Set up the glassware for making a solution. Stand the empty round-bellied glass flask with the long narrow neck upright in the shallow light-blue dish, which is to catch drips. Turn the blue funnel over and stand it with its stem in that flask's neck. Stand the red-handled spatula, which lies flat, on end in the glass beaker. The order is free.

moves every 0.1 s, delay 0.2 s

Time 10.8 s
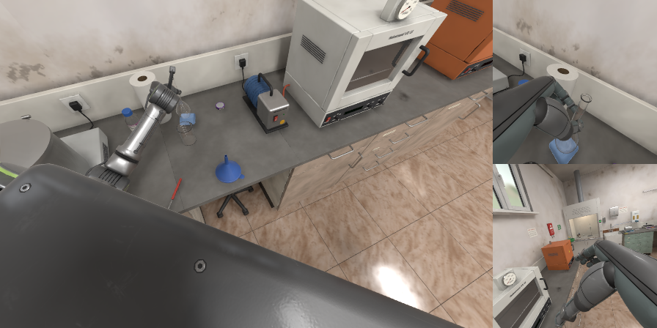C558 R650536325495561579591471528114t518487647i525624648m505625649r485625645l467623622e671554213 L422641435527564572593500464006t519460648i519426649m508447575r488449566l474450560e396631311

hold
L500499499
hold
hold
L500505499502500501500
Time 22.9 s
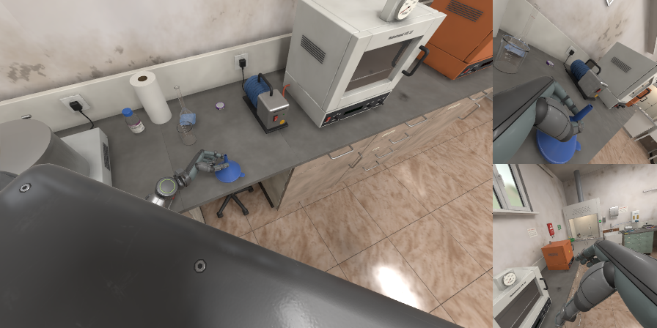C558 R650536325495561579591471528114t518487647i525624648m505625649r485625645l467623622e671555214 L477668361595528515516500401006t518462647i519431649m508447575r489451567l474451560e403648247

L498465537514504520500
L498472546516504526500
L497479552517503530500
L497485555517502532500
L497488556517501534500
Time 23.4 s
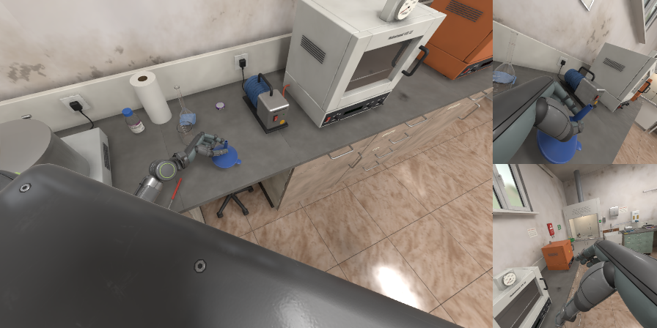C558 R650536325495561579591471528114t518487647i525624648m505625649r485625645l467623622e671555215 L477657370589542515510514402006t518462647i519431649m508447575r488449567l474451560e398646259

L497489556516499535500
L496490555515498536500
L496490554514496536500
L496489552512495537500
L496488551511494537500
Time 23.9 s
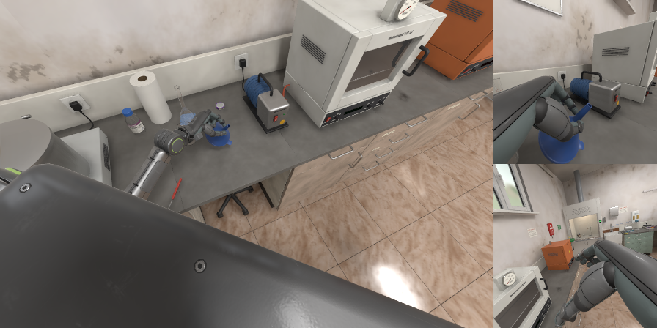C558 R650536325495561579591471528114t518487647i525624648m505625649r485625645l467623622e671555214 L475654394560575528495538408006t518462647i519431649m508447575r488449567l474451560e400645280

L496486549510493537500
L495485547510492537500
L495483544509491537500
L494481541507491538500
L493479537506490538500
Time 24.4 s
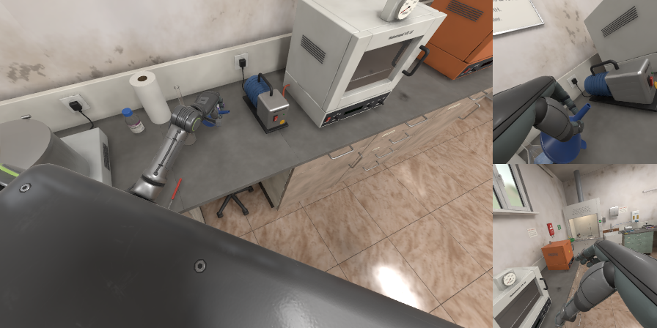C558 R650536325495561579591471528114t518487647i525624648m505625649r485625645l467623622e671555214 L471650415517589543482545413006t518462648i519431649m508447575r488449567l474451560e414644298

L492477535505490538500
L490476531504489538500
L488475528504489538500
L485474525503488538500
L481474523502488538500
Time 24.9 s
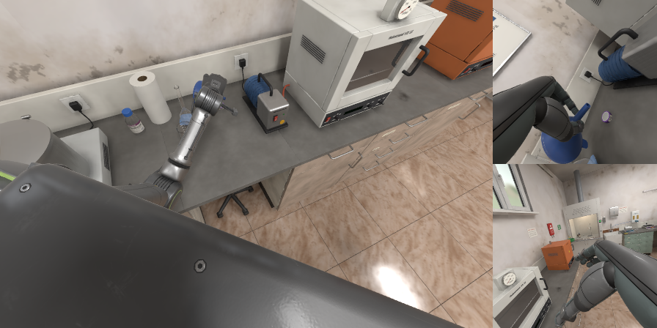C558 R650536325495561579592471528114t518487647i525624648m505625649r485625645l467623622e671555213 L466641429468582548472540413006t518462648i519431649m508447575r488449567l474451560e433641312

L476474521501488538500
L471476519501489538500
L465478517501489537500
L460480515500489537500
L455482513500489538500
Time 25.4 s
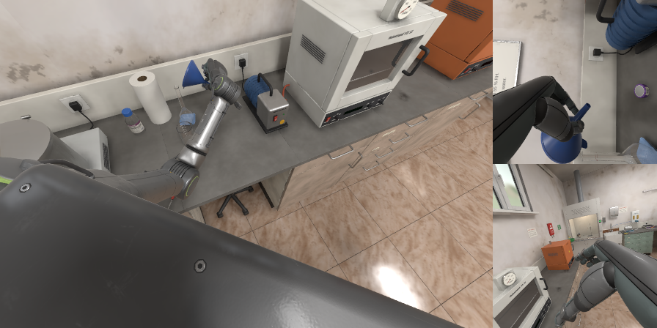C558 R650536325495561579592471528114t518487647i525624648m505625649r485625645l467623622e671554213 L455630438427554541469528409006t518462648i519431649m508447575r488449567l474451560e446636321

L451484511499489538500
L450486508499489537500
L449489505499489536500
L452492502499491534500
L454498499498492531500
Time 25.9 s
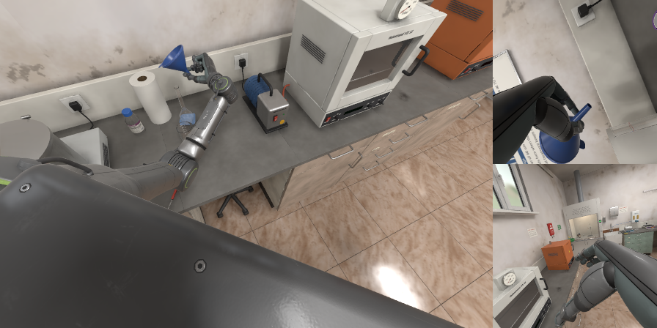C558 R650536325495561579591471528114t518487647i525624648m505625649r485625645l467623622e671554213 L437622442405512528473513404006t518462648i519431649m508447575r488449567l474451560e445632326

L462505496498493526500
L471513494498495520500
L482516493498497514500
L491516493
L498513494499499503500
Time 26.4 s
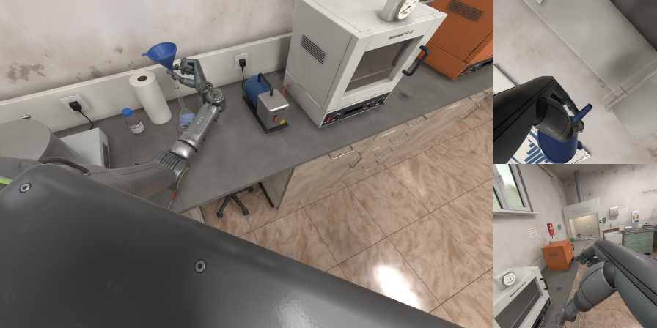C558 R650536325495561579591471528114t518487647i525624648m505625649r485625645l467623622e671554213 L422621442405477519480502402006t518462648i519431649m508447575r488449567l474451560e439632327

Lt501489497i501507498
L501504497
hold
L499501499
hold
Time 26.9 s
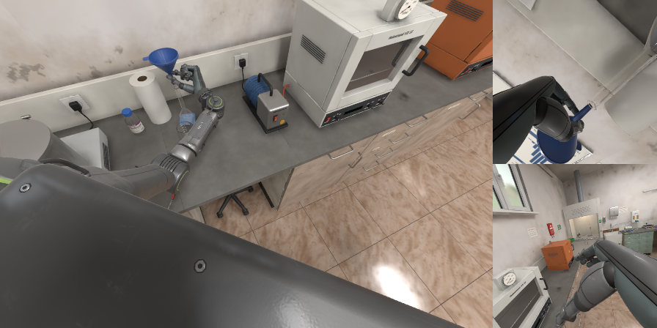C558 R650536325495561579591471528114t518487647i525624648m505625649r485625645l467623622e671554213 L421625440406473518481500402005t518461647i519430649m508447575r488449567l474451560e438633325

hold
hold
L498500498
L498501497
L499502496
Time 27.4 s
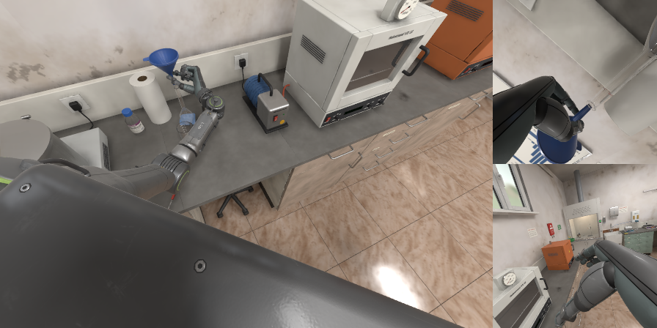C558 R650536325495561579591471528114t518487647i525624648m505625649r485625645l467623622e671554213 L422625440405473518482500402005t518461647i519430649m508447575r488449567l474451560e439633325

L501503495
L503504494
L504504494
L504504495
L503503495
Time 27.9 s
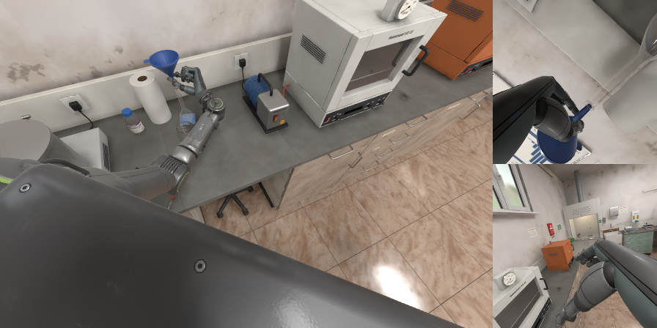C558 R650536325495561579591471528114t518487647i525624648m505625649r485625645l467623622e671554213 L422627439405473518482500402005t518461647i519430649m508447575r488449567l474451560e439634324

L502503496
L501503496
L501502497
L500503497
L499504498
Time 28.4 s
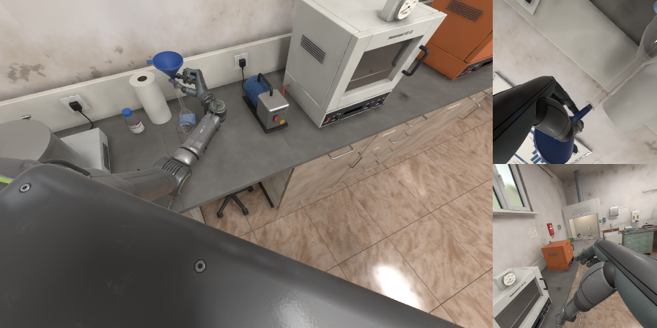C558 R650536325495561579591471528114t518487647i525624648m505625649r485625645l467623622e671554213 L424627437405473518481500402005t518461647i519430649m508447575r488449567l474451560e440635323

L498506500
L497507500
L497507501
hold
hold
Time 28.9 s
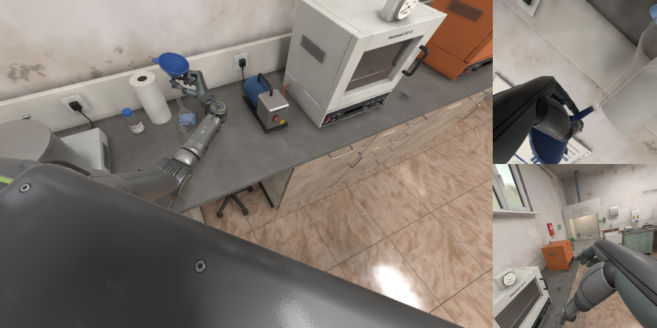C558 R650536325495561579591471528114t518487647i525624648m505625649r485625645l467623622e671555214 L424629437405473518482500402005t517461647i519430649m508447575r488449567l474451560e440635323

Lt504491497i501510497
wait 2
L499500499
L500498499
L502498498
L504498499
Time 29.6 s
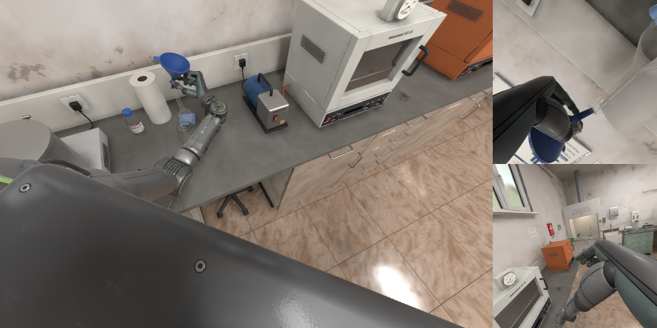C558 R650536325495561579591471528114t518487647i525624648m505625649r485625645l467623622e671555214 L424629438406472518482500402005t516461647i519430649m508447575r488449567l474451560e440635323

L506499499
L507499499
L507499499
L507499499
L506500499
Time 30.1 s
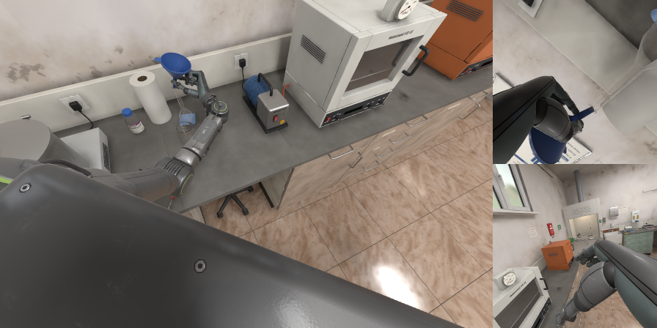C558 R650536325495561579591471528114t518487647i525624648m505625649r485625645l467623622e671554213 L426629437405473518482500402005t518461647i519430649m508447575r488449567l474451560e442635323

L504500499
L502500499
hold
hold
hold
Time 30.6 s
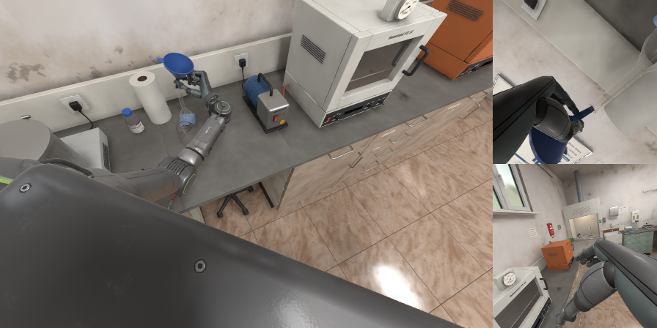C558 R650536325495561579591471528114t518487647i525624648m505625649r485625645l467623622e671554213 L428629437405473518482500402005t519461647i519430649m508447575r488449567l474451560e444635323

L499499499
L499498498
hold
L498498497
hold
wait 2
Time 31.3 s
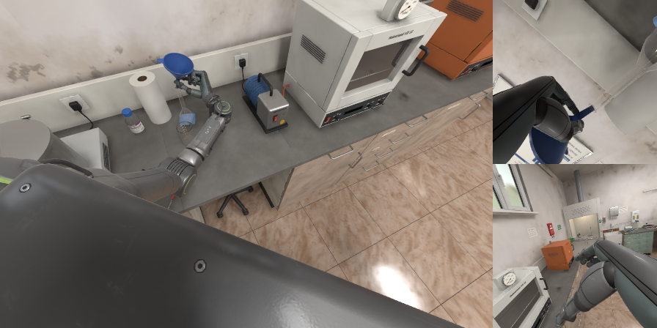C558 R650536325495561579591471528114t518487647i525624648m505625649r485625645l467623622e671554213 L429629437405473518482500402005t519461647i519430649m508447575r488449567l474451560e444635323

hold
hold
hold
hold
hold
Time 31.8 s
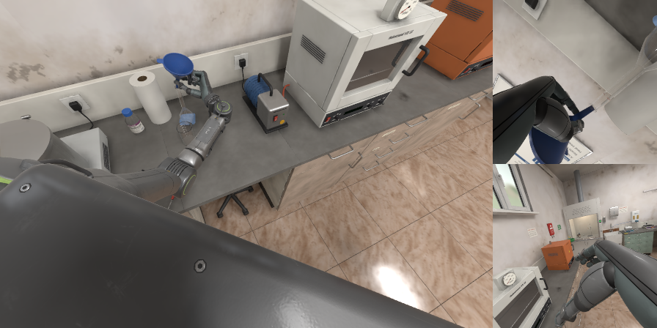C558 R650536325495561579591471528114t518487647i525624648m505625649r485625645l467623622e671554213 L428628437405473518482500402005t519461647i519430649m508447575r488449567l474451560e444635322

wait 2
L498499499500500498500
L497499499499500495500
L496498500498500492500
L494498500496500489500
L493498501496500487500
L493498501495500485500
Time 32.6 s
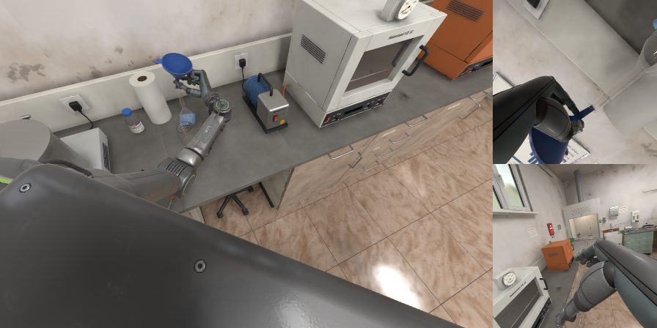C558 R650536325495561579591471528114t518487647i525624648m505625649r485625645l467623622e671554213 L428629437404478518482499402005t519461647i519430649m508447575r488449567l474451560e443635322

L492499501495500484500
L492499501495500484500
L492500501496500486500
L492501500497500489500
L494501500498500492500t500491498
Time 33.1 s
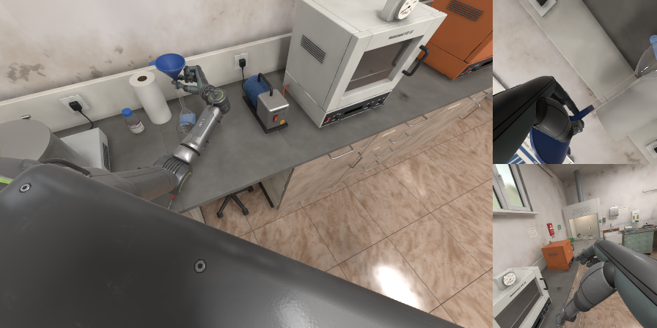C558 R650536325495561579591471528114t518487647i525624648m505625649r485625645l467623622e671554213 L425629437402498519481497402005t519461647i519430649m508447575r488449567l474451560e440634324

L495501500
L497500500499500497500
hold
hold
hold
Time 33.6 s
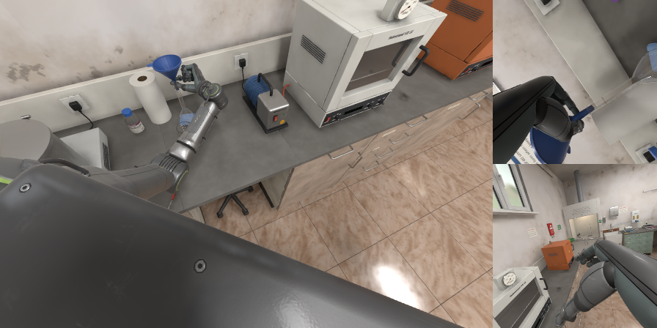C558 R650536325495561579591471528114t518487647i525624648m505625649r485625645l467623622e671554213 L424630438402507519481496402005t519461647i519430649m508447575r488449567l474451560e438633325

hold
L498502499
L499505498501500501500
L499507498
L499508498501500502500
L499506499
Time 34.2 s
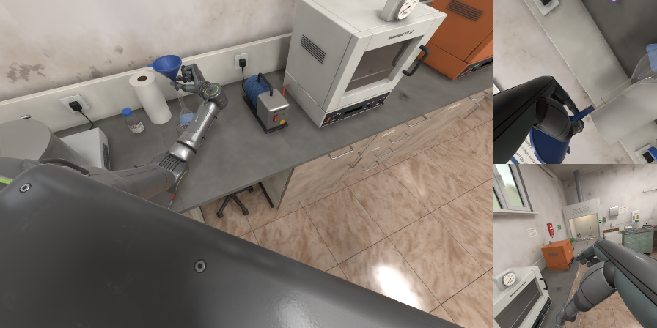C558 R650536325495561579591471528114t518487647i525624648m505625649r485625645l467623622e671554213 L424631438402507519481496402005t519461647i519430649m508447575r488449567l474451560e438633325

L499505499
hold
L498503499
hold
hold
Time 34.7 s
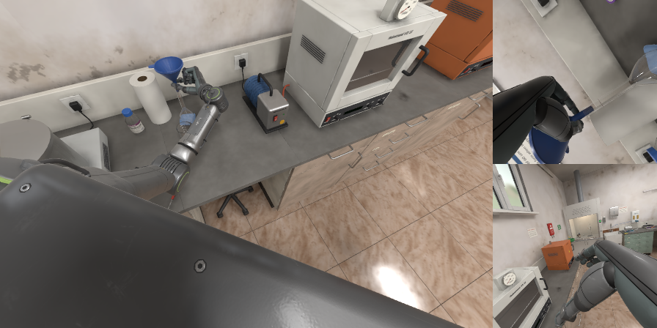C558 R650536325495561579592471528114t518487647i525624648m505625649r485625645l467623622e671554213 L424633438402505519481496402005t517461647i519430649m508447575r488449567l474451560e438634324

L498501499t501495499i501505499
L498500499t501500500i500501500
Lt500501500i500499500
hold
Lt501501500i500499500
Li500499500
Lt500505500i499495500m500500501r500500501l500500501
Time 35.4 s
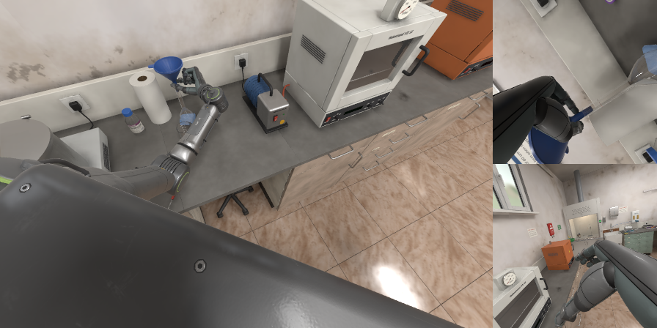C558 R650536325495561579591471528114t518487647i525624648m505625649r485625645l467623622e671554213 L424633437402505519481496402007t517463647i519428649m508447575r488449567l474451560e438634324

Lt500507500i499492499m500500502r500502505l500501502
Li499493500m500502508r500501504l501502506
Lt501502500i500496500m500501505r500503505l500501504
Lm500501508r500501506l501501506
L501499499m500500506r500501506l501501505
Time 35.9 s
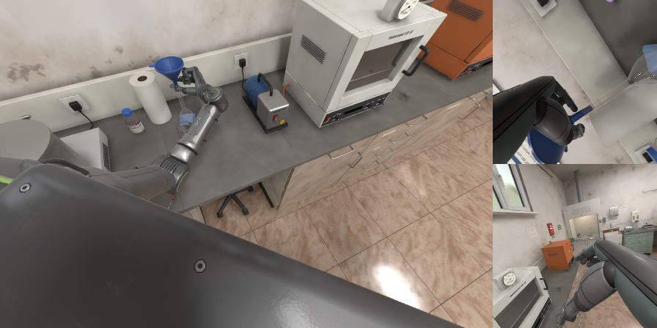C558 R650536325495561579591471528114t518487647i525624648m505625649r485625645l467623622e671554213 L424633437402505519481496402018t517469647i518420649m508448580r488451571l474452564e438634324

L508498497m500500506r500499504l501502503
L517498496r500500502l500500502
L525497494r500500501l500500501
L530498493
L530498493
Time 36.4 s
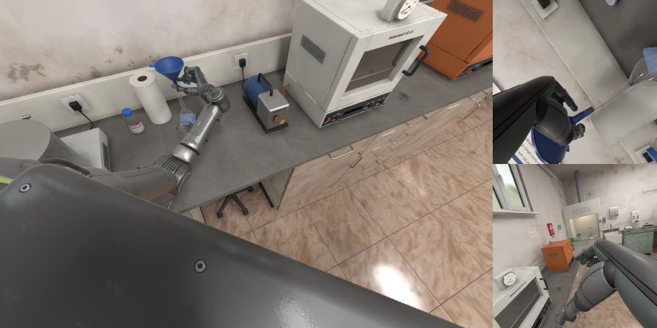C558 R650536325495561579591471528114t518487647i525624648m505625649r485625645l467623622e671554213 L427633437402505519481496402017t518469647i518419649m508449587r488452578l474454570e440634324

L526498494
L516498496m499500501
hold
hold
hold
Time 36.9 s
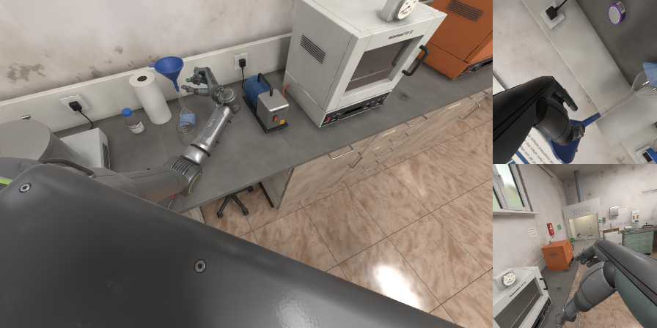C558 R650536325495561579592471528114t518487647i525624648m505625649r485625645l467623622e671554213 L437632435402505519481496402017t518469647i518419649m507449588r488452578l474454571e448634323

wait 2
Lt500501501i499499501
Lt500508502i499490502
L499500499t500522503i499479502
Lt500535500i500466499
Lt501530498i501468496
Lt501522496i501480496
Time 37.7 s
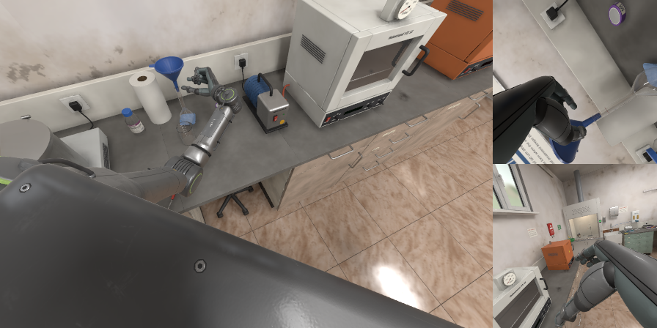C558 R650536325495561579591471528114t518487647i525624648m505625649r485625645l467623622e671554213 L437632435402505519481496402033t518479650i517408651m507448588r488452578l474454571e449634323

Lt500511498
hold
hold
hold
hold
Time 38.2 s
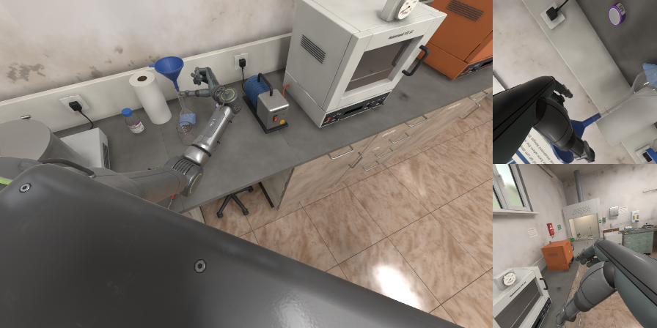C558 R650536325495561579591471528114t518487647i525624648m505625649r485625645l467623622e671554213 L437632435402505519481496402083t518513647i518376648m507448588r488452578l474454571e449634323

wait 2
L500503495498502497500t500492502i500508502
L501507491496505494500t500489501i500512501
L502512485493509490500t500487501i500513501
L502515480490512486500t500488500i500511500
L498518474488515483500t500489500i500510500
L494518469486517480500t500490499i500510497
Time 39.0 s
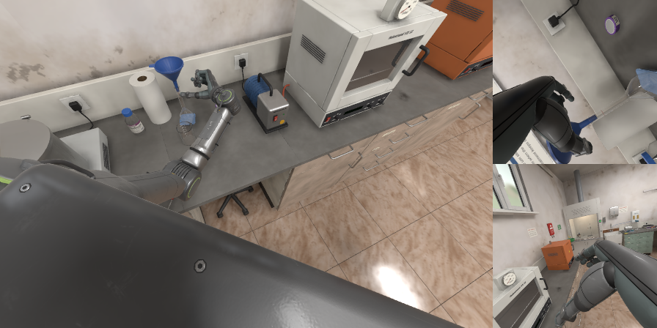C558 R650536325495561579591471528114t518487647i525624648m505625649r485625645l467623622e671554213 L438635432404512524475493403063t518500648i518390649m507448588r488452578l474454571e447636320

L488518464485519479500t500491494i500510491
L484516461484521479500t500489486i500510486
L480514458483522480500t501490483i501509484
L478513456483522481500i501509490
L477511454482522482500t501494493i502509495
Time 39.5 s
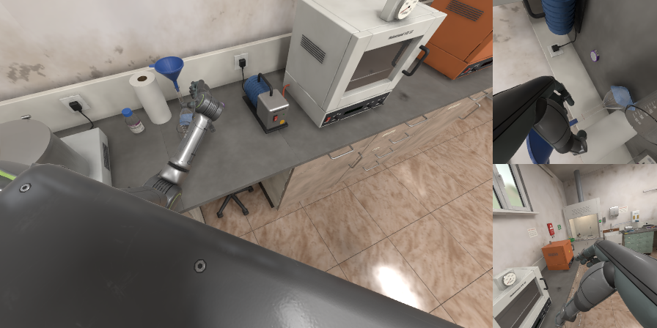C558 R650536325495561579591471528114t518487647i525624648m505625649r485625645l467623622e671554213 L436643421418541540451485414035t518482638i518408637m507448588r488452578l474454571e432643310

L477510451481522483500t501493497i501509499
L477508448480522484500t501490499i501505500
L478507445478522485500i500503500
L479506443476522486500t500501500i500503500
L481506441474521486500t499504499i500505499m500500498r500500499l500500499
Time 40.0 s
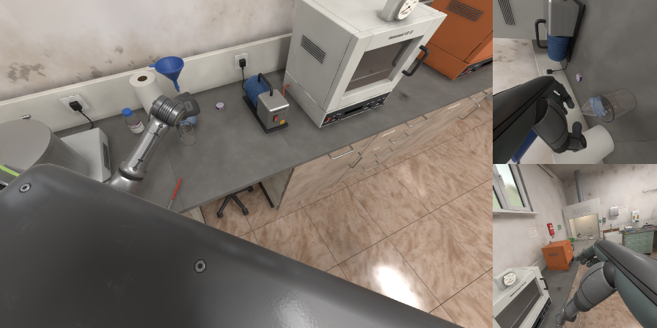C558 R650536325495561579591471528114t518487647i525624648m505625649r485625645l467623622e671555213 L430649404444567548425482437018t520470628i521420630m507449588r488452578l474454571e399638301

L483507439472521486500t500501500i500501500m500499500r500500501l501500500
L485509439470520487500t501496500r500500501
L487510439469519488500m500500501
L489511441468518488500t500499499i500501499r500500499
L491513445468517489500t500498499i501504499m500500498r500500498l500500498
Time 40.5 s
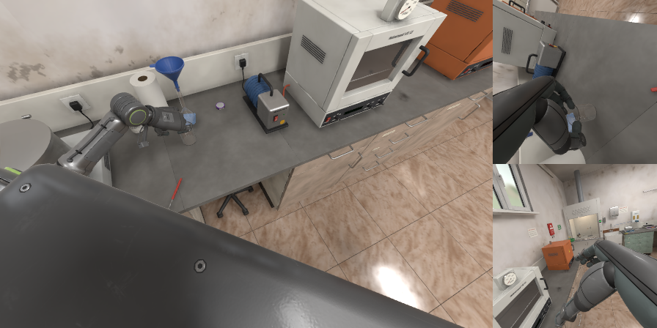C558 R650536325495561579591471528114t518487647i525624648m505625649r485625645l467623622e671555214 L425653381469589534407480468016t520468628i521422630m507448588r488452579l475454571e367619295

L493515448467517489500t500501500i500501500m500500501r500501500l500500501
L495518452467517489500t500498500i500502500m500499500r500500499l500499500
L497521456467517489500t500499501i500498501m500500502r500500501l500500501
L502525465469516490500i500498500m500500501
L506529472471515492500
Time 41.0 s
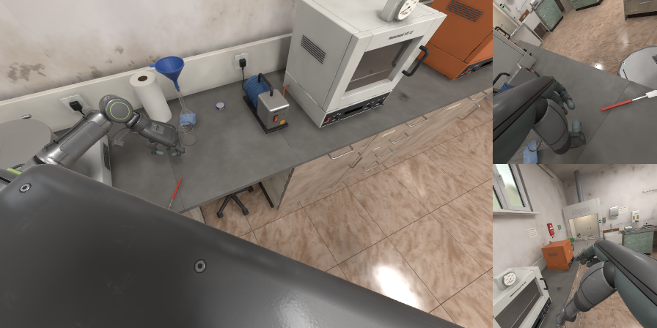C558 R650536325495561579591471528114t518487647i525624648m505625649r485625645l467623622e671555214 L424659359486599500401486498013t521467628i521424629m507448587r488452578l475453570e359610294

L509532480476512494500
L510534485481510496500
L507530488
L504525490
L500516493
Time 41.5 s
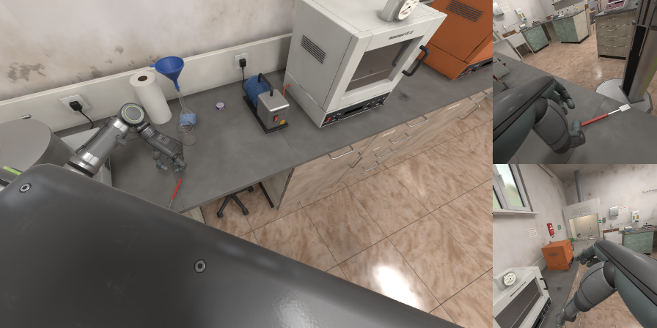C558 R650536325495561579591471528114t518487647i525624648m505625649r485625645l467623622e671555214 L426671348493595469402499518013t521466628i521422629m507448589r488452579l475454571e371622297

hold
hold
hold
hold
L500499499
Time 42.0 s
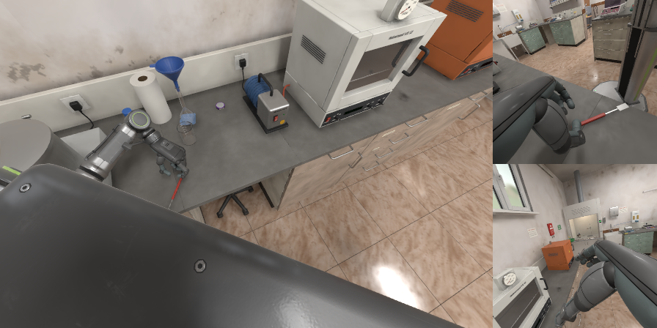C558 R650536325495561579591471528114t518487647i525624648m505625649r485625645l467623622e671555214 L427676347493594467402500520013t521466628i521422629m507448589r488452579l475454571e376626297

L500500498i500501500
L500507496t500498499i500502500m500500499
L499516493t500499499i500501500m500499500
L499526490500499500500t500498499i500501499
L499532488t500501500i499500500m500500501
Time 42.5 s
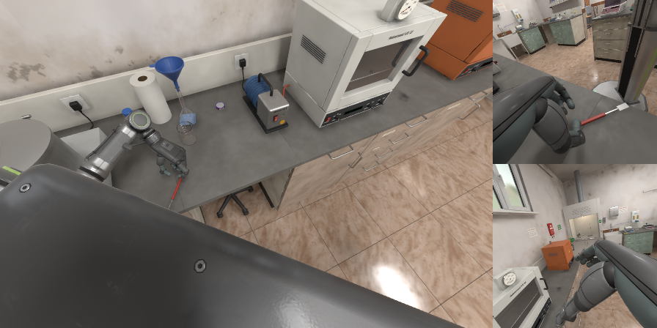C558 R650536325495561579591471528114t518487647i525624648m505625649r485625645l467623622e671555214 L427677346493594467402500520012t521465628i521423629m507449588r488452579l475454571e376626296

L499534487
L498531488t500501501i500500501
L498525490
L498518492
L499511495
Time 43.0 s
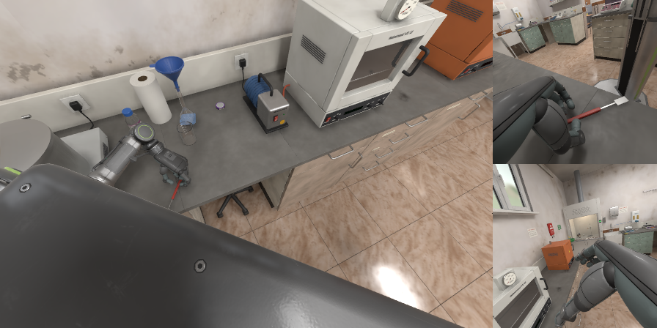C558 R650536325495561579591471528114t518487647i525624648m505625649r485625645l467623622e671555214 L427689342493594466402500519012t521466628i521423630m507448589r488452579l475454571e380631291

hold
hold
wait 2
Lt500496500i500504500
Lt500495500i500505500
hold
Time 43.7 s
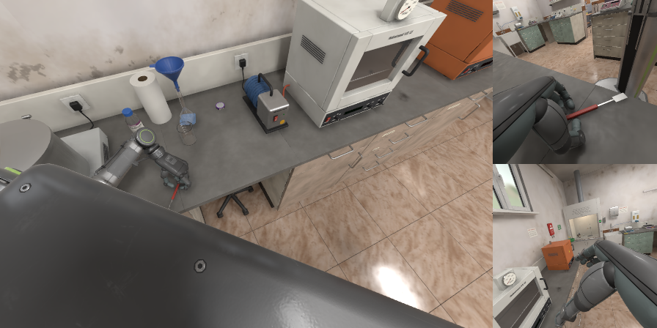C558 R650536325495561579591471528114t518487647i525624648m505625649r485625645l467623622e671555214 L426692341493594467402500519012t521466628i521423630m507448589r488452579l475454571e381632290

Li500505500
hold
Lt499498500i500505500
Li500505500
Lt499497500
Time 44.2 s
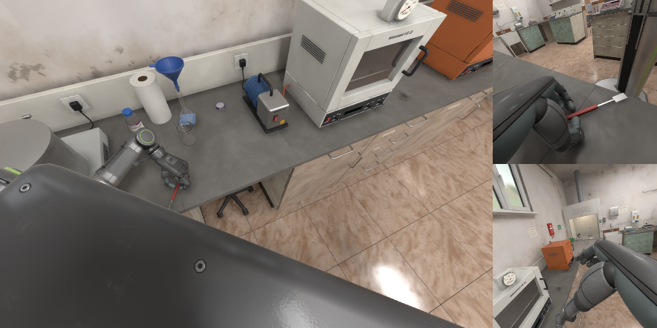C558 R650536325495561579591471528114t518487647i525624648m505625649r485625645l467623622e671555214 L426692341493594467402500519004t521461628i521429629m507449589r488452579l475454571e381633290

Lt500497500i501505500
Lt500496500
Lt500499500i500501500
Lt500496498i500504497m500500497r500499498l500499498
Lt500492496i501508495m500500496r500500496l501500497
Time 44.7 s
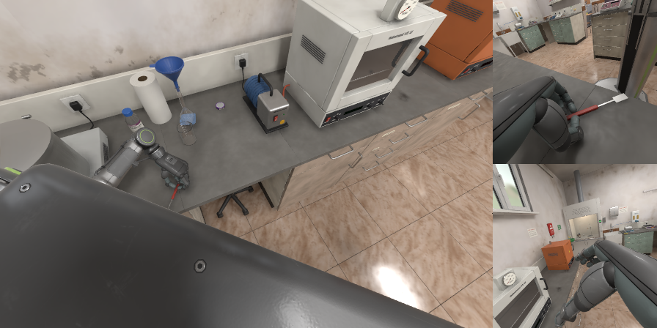C558 R650536325495561579591471528114t518487647i525624648m505625649r485625645l467623622e671555214 L426692341493594467402500519000t521458628i522434630m507449589r488452579l475454571e381633290

Lt501491496i502509495m500500496l501499497
Lt501490496i502510495m500500496r500500497l501499497
Lm500500496r500500497l501499497
Lm500500496r500500497l500500497
Lm500500496r500499497l500500497
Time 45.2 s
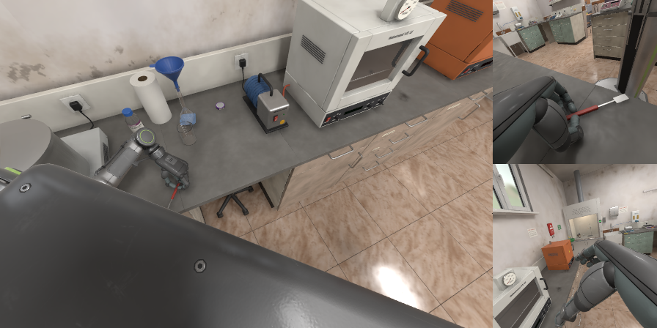C558 R650536325495561579591471528114t518487647i525624648m505625649r485625645l467623622e671555214 L426692341493594467402500519000t521458627i522434629m507448584r488452575l475452567e381633289

Lm500500496r500499497l500500497
hold
Lm500499497r499499497l500499498
L499497499
L499490499
